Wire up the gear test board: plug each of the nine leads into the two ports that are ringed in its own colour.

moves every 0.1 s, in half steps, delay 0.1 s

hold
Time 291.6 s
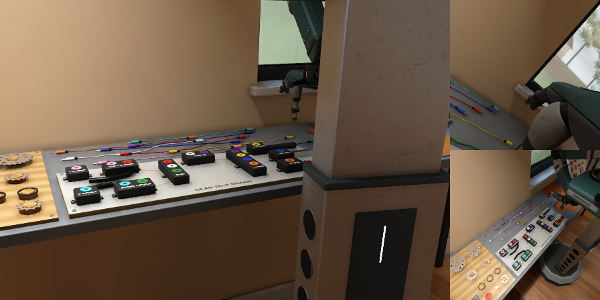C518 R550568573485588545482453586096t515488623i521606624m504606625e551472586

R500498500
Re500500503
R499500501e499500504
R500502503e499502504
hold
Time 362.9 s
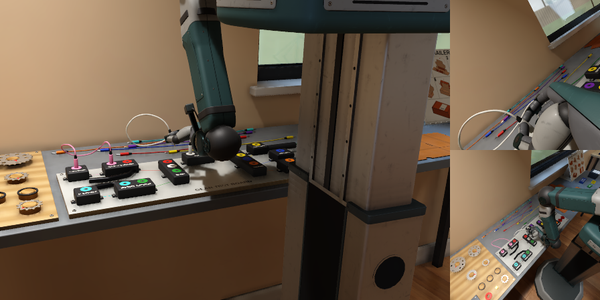C518 R468585522411524539541503591000t518538605i519555608m506545563e488494504

R498530487499498504500
hold
R500502500500500500500
hold
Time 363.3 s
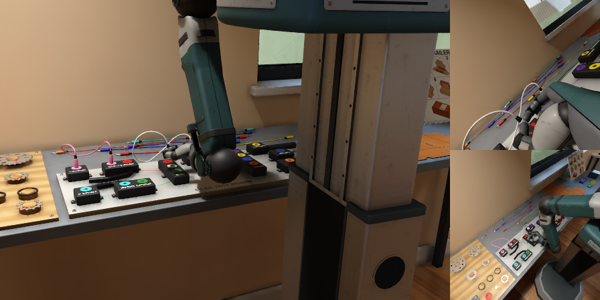C518 R468590520410521539540504591000t518538605i519555608m506545563e488499502

hold
hold
hold
hold
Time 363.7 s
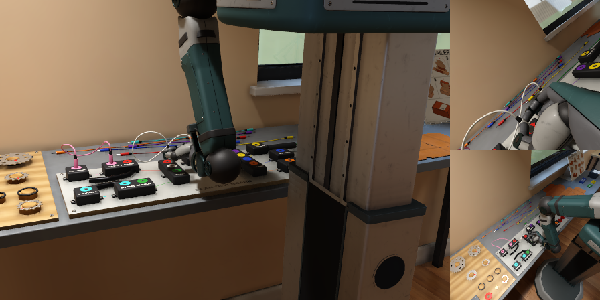C518 R468590520410521539540504591000t518538605i519555608m506545563e488499502

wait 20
R500506500
R500512500
R500514500
R503510500
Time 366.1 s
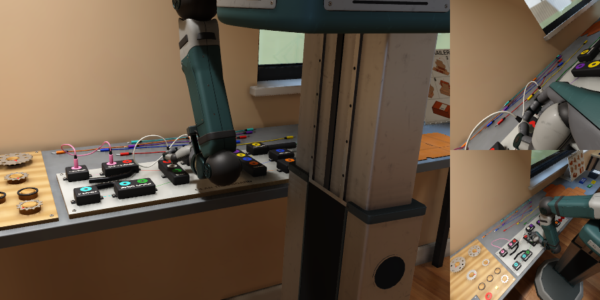C518 R468592520410521539540504591000t518538605i519555608m506545563e488501501

R503506500
R501504499
R504504496
R505504494
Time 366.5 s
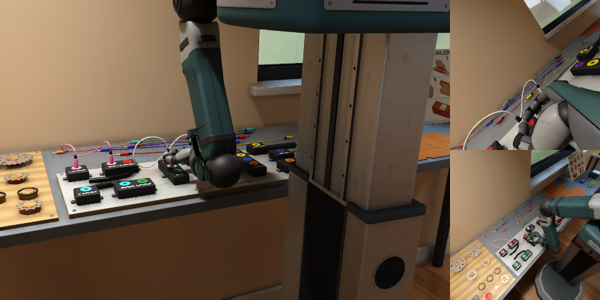C518 R468593520410521539540504591000t518538605i519555608m506545563e488501501

R504506498
R504506501500502500500
R507506498
R511506494499502499500
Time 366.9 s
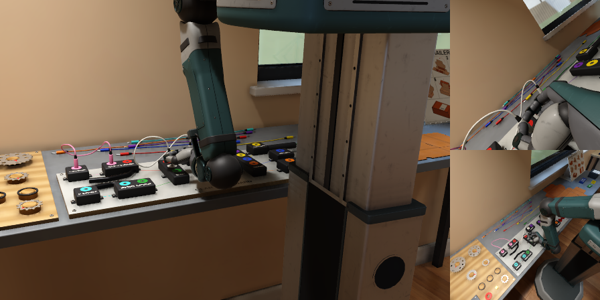C518 R468593520410520539541504591000t519538605i519555608m506545563e489501501

R511506491495500493500
R509508490492500488500
R508508488492498485500
R508510488493498483500
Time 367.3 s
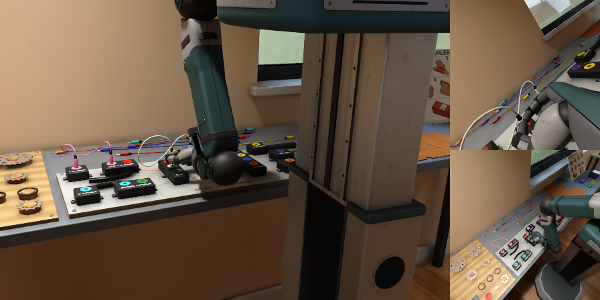C518 R470593520412528539541504591000t520538606i519555608m506545563e489499503

R504510493490496478500
R498510496486494474500
R498508496489496479500
hold
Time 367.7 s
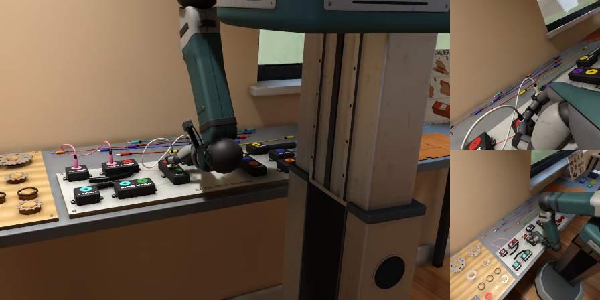C518 R470595519416543534539504592000t519537606i519556609m506545563e488493505

hold
hold
R501500496494490471500t500509495i502490494
R500498497491476441500t501500500i500499500
